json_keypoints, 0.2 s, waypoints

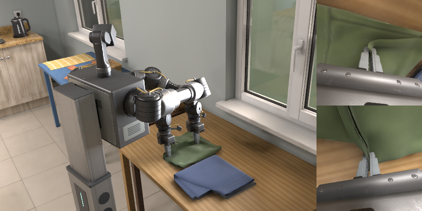R 345 -51 780, -3 -13 -99, -17 -98 13, 6. L 540 -85 784, -2 -10 -100, -17 -98 10, 6. Base. Camera -720 -1240 1836, 59 69 -43, 73 -68 -8
{"right": {"points": [348.4, -34.9, 899.0, 347.2, -38.1, 778.4, 343.0, -63.3, 781.9]}, "left": {"points": [542.4, -73.5, 903.2, 537.7, -97.7, 785.1, 542.0, -72.5, 782.6]}, "base": [0.0, 0.0, 0.000]}

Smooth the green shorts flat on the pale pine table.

{"right": {"points": [348.8, -36.2, 895.3, 347.3, -42.0, 775.1, 343.9, -61.5, 777.7]}, "left": {"points": [543.2, -74.9, 902.4, 539.5, -95.3, 783.8, 542.9, -75.6, 782.0]}, "base": [0.0, 0.0, 0.001]}
